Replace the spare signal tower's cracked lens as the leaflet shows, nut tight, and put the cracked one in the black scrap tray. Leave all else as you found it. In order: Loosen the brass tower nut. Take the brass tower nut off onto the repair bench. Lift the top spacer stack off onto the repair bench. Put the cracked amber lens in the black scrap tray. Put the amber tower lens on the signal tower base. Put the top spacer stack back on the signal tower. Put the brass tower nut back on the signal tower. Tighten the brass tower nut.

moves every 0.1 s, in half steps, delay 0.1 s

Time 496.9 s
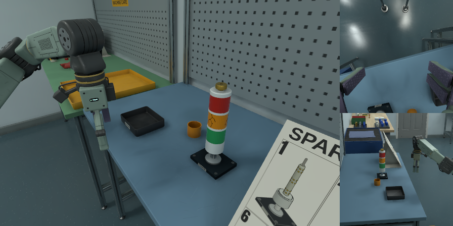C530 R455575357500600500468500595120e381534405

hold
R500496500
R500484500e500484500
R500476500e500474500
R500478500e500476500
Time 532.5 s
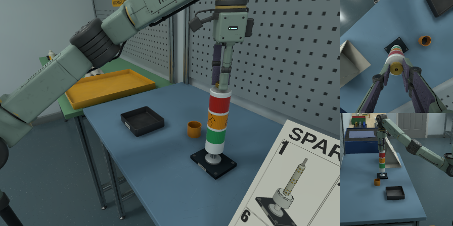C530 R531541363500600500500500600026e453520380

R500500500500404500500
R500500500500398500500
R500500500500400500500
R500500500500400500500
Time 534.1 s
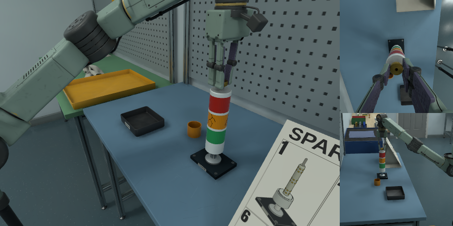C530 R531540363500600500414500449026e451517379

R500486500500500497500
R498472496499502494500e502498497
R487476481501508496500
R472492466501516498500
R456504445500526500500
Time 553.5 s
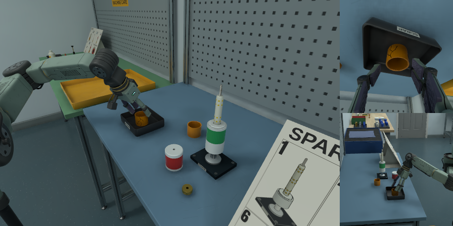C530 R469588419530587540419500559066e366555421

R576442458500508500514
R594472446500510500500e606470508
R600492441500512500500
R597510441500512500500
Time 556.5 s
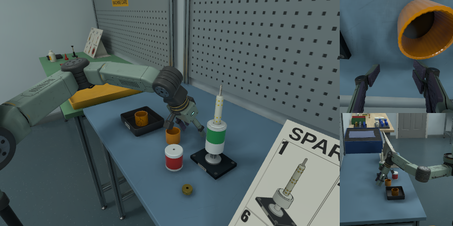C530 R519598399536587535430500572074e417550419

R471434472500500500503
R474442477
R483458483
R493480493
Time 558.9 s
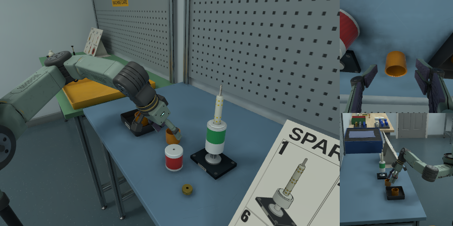C530 R498595389535587535430500572080e404548422

R507520507500500500496
hold
hold
hold
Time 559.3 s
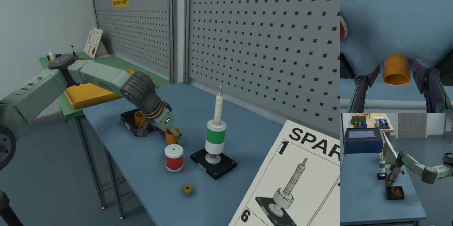C530 R500601391535587535430500572072e405550422

hold
hold
R500500500500500500476
hold
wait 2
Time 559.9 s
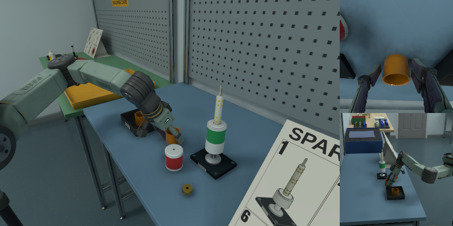C530 R500601391536587535430500572057e405550422

hold
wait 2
R500500500500500500496
hold
hold
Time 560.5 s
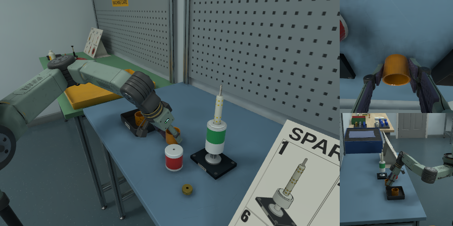C530 R500601391536587535430500572051e405550422

hold
hold
R500476500e496498502
R500450500500502500500
R503422495500506500500
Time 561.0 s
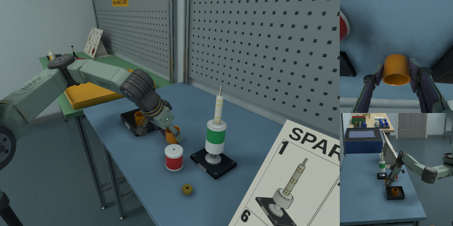C530 R500598390536587535430500572051e405550422

R508402489500510500500
R512392479500520500500
R516394474500528500500
R518394471500530500500
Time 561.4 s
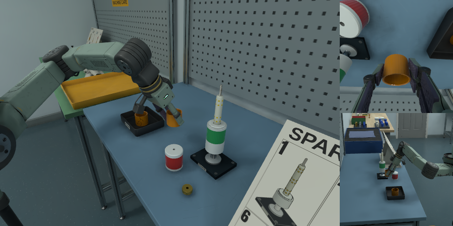C530 R502578387539587531438500579051e405542420

R519392469500530500500e519472487
R518392467500532500500
R520392468500532500500
R522394469501532498500
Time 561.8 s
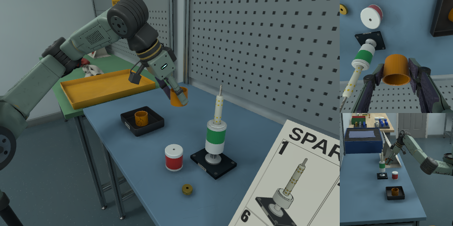C530 R506553380545587520460500592051e410534416

R526398467501532498500
R546414459500530500500
R566438451500526500500
R583466448501520498500
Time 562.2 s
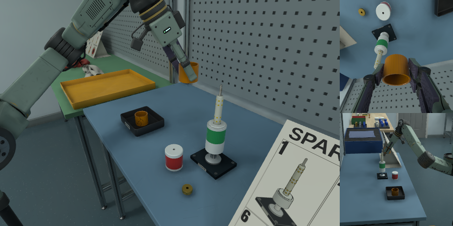C530 R513536373548587511478500598051e416528412

R585488452500514497500
R570500463500508497500
R550504474500506497500
R526502487
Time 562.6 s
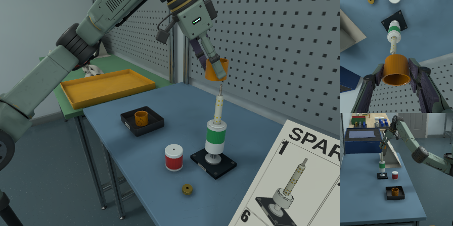C530 R529533364549587506488500599051e432525402

hold
hold
hold
R500522500
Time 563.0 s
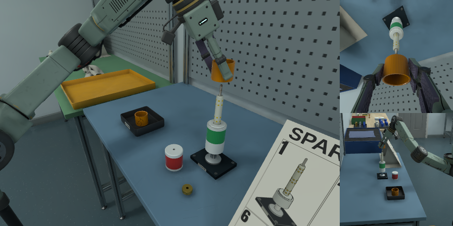C530 R530533363550587505489500599051e433525402

R500546500
R502564501
R502568501
R500570500
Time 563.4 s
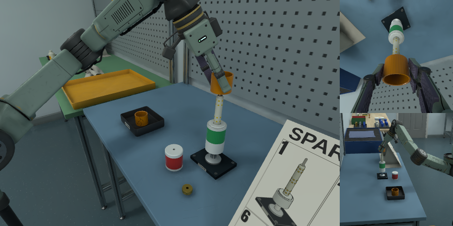C530 R530543363550586506489500599051e432529405

R500572500
R500572500
R501568498
R500552500
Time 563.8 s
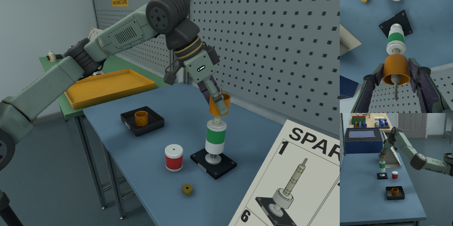C530 R530558363550586506489500599051e431535409

R500538500
R499528502e504518505
R500522500
R500514500
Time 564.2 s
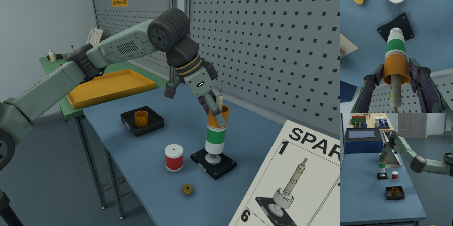C530 R530566363550587505489500599051e431540411

hold
hold
R500504500502500501521
hold
hold
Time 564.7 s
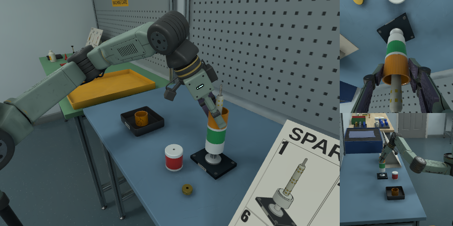C530 R530566363550587506489500599052e431541411

hold
hold
hold
hold
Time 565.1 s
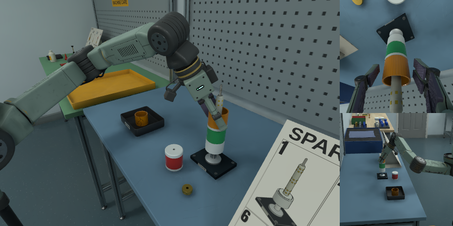C530 R530567363550587506489500599072e431541411

hold
R477500498
R450500494
R421504491
R412510490499498502500
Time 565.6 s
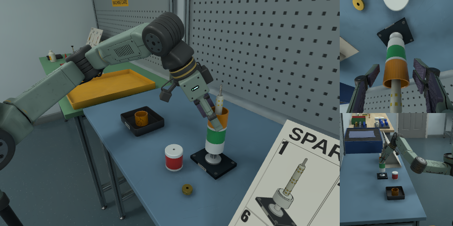C530 R526567363550586506489500599072e428541413

R433514495494486508500
R465510498491474513500
R482510497489466516500
R485510497489466516500
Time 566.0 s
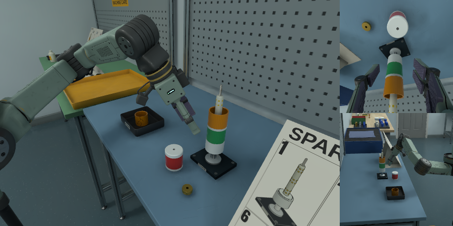C530 R512569361546588508479502598072e420540415

R484512499489466516500
R487512498490466515500
R487512498490466515500
R486514500490466515500
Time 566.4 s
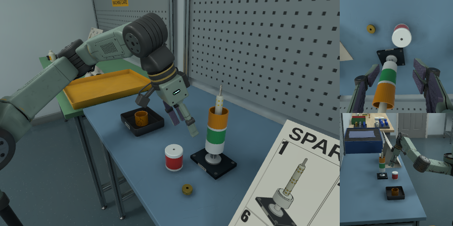C530 R509571361532594510453506588072e424536412

R486514500489466516500
R487514498489466516500
R488514499490466515500
R487514498488464514500
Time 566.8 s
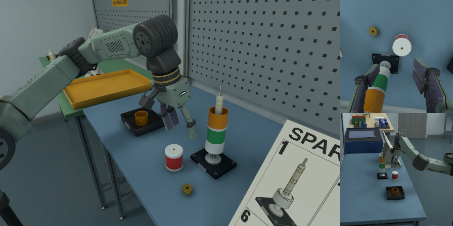C530 R506574361521597509435507575072e426535411

R487514498490464515500
R487514498490466515500
R490514498490468515500
R488514499489470512503
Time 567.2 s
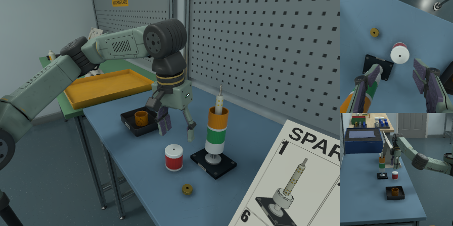C530 R504577360509599505417504556072e428534410

R491510499492476511500
R493506500494484508500
R496504499498492503500
hold
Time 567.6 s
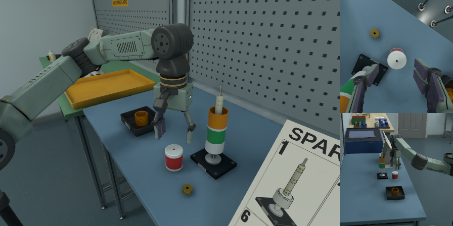C530 R502579360500600500409500541075e429535410

R500500500
hold
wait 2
R500518500
R500538500500500500497
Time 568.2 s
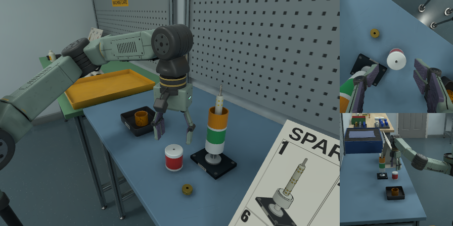C530 R502579360500600500408500540075e428536410

R500560500
R500566500500500500497
R500570500
R500566500
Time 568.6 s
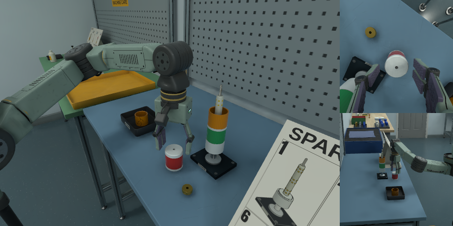C530 R502589360500600500408500540071e429540412

R499556502
R500540500
R500520500
hold
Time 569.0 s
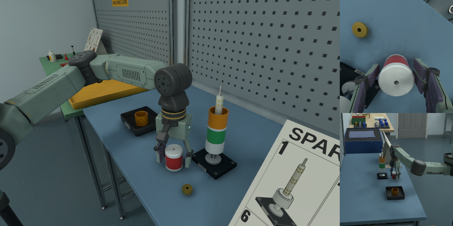C530 R502601360500600500408500540071e429546413

hold
R500500500
R500500500500500500477
hold
hold
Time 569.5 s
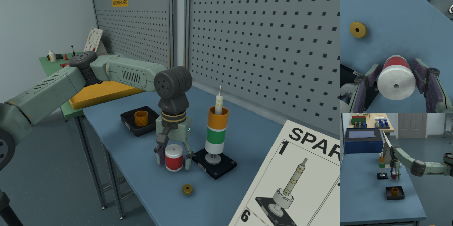C530 R502602360500600500408500540067e429546413

hold
hold
hold
hold
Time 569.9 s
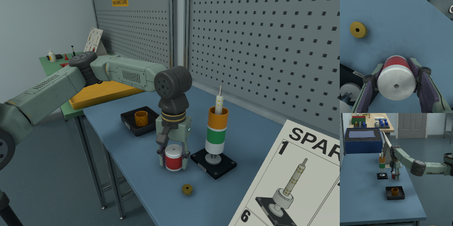C530 R502602360500600500408500540051e429546413

R500500500500500500495
hold
hold
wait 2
R500478500
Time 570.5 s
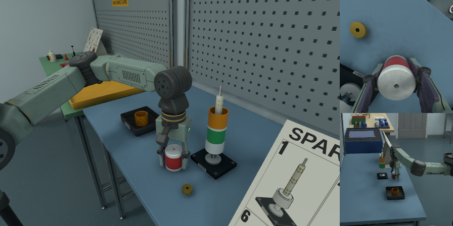C530 R502602360500600500408500540051e429546413

R500454500
R500426500
R502410501
R507398500
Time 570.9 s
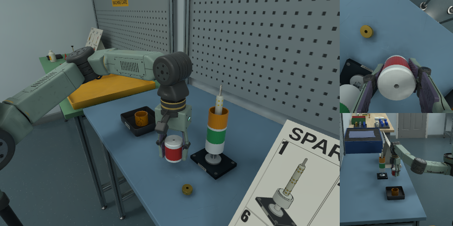C530 R502589360500600500408500540051e428540412

R510392500
R514392500
R518394503500500497500
R520394502
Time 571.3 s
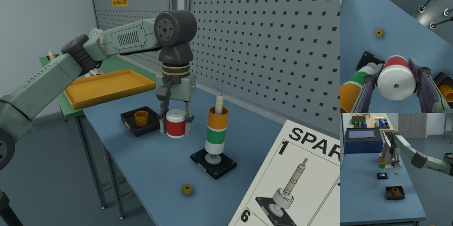C530 R504570360500600500408500540051e430533408

R520394502
R522396500
R528400502
R545414505501500498500
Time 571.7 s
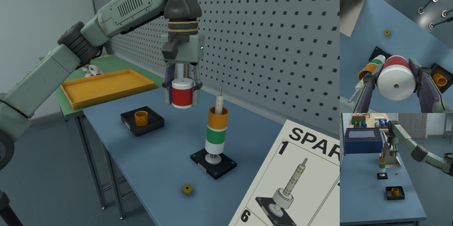C530 R508548361501600499408501540051e433524401

R568436508
R586462509
R589486509e562494429
R572500509e546496442
